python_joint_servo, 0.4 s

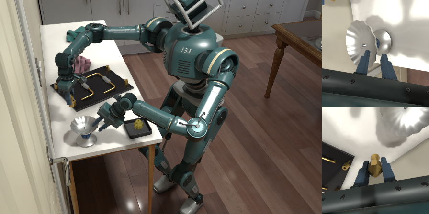R joints 95 32 -93 69 -86 91 -93, 573 -215 151, 0 0 -100, 77 64 0, 27. L joints 60 21 -65 95 -129 63 -74, 546 -36 96, 44 -50 -74, -49 56 -67, 26. Torso joints 377. Base. Camera 1119 964 1066, -55 -58 -60, -75 67 4
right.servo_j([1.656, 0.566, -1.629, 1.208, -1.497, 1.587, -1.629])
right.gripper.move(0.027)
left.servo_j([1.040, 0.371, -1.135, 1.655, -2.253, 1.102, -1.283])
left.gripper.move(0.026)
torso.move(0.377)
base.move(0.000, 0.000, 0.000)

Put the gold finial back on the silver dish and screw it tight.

right.servo_j([1.652, 0.442, -1.611, 1.135, -1.505, 1.601, -2.043])
right.gripper.move(0.000)
left.servo_j([0.926, 0.522, -1.048, 1.877, -2.281, 1.095, -1.055])
left.gripper.move(0.084)
